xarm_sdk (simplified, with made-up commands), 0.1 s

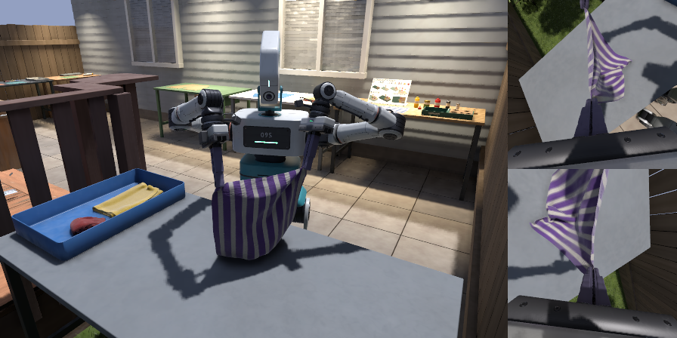R 630 -50 327, 40 20 -90, 69 58 44, 2. L 436 195 328, 42 -15 -90, -73 -65 -23, 2. Base. Camera 1513 261 739, -91 -21 -37, -22 97 -1
right.set_servo_cartesian([630.3, -49.6, 327.0, 154.0, 5.0, 127.5])
right.set_gripper_position(14)
left.set_servo_cartesian([436.2, 194.5, 328.3, -165.7, -22.4, -53.8])
left.set_gripper_position(13)
base.move(0.0, 0.0, 0.0)

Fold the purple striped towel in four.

right.set_servo_cartesian([637.2, -34.3, 384.1, 145.9, 6.0, 126.7])
right.set_gripper_position(0)
left.set_servo_cartesian([444.9, 212.0, 385.6, -159.7, -27.0, -56.3])
left.set_gripper_position(0)
